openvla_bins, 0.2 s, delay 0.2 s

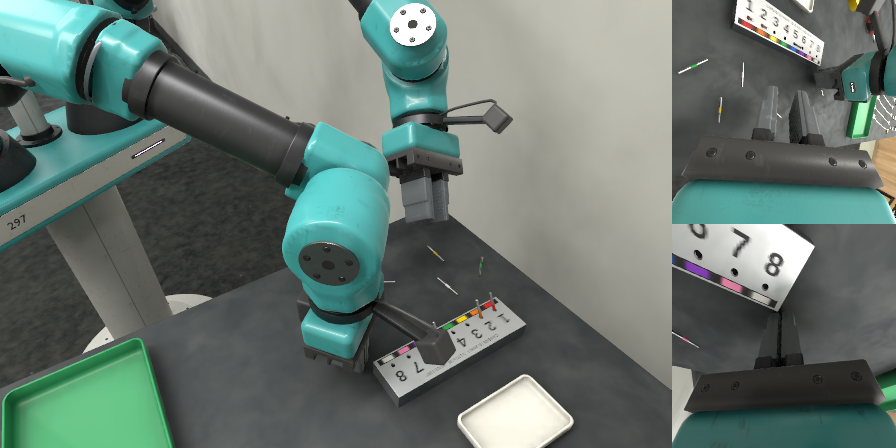R 15 148 521, 7 75 66, -40 63 -67, 2. L 113 -14 573, 5 99 -16, -78 -6 -62, 17. Camera 467, -6 -77 -64

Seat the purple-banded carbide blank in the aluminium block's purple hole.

131 116 124 143 146 146 0 125 125 126 124 126 131 46
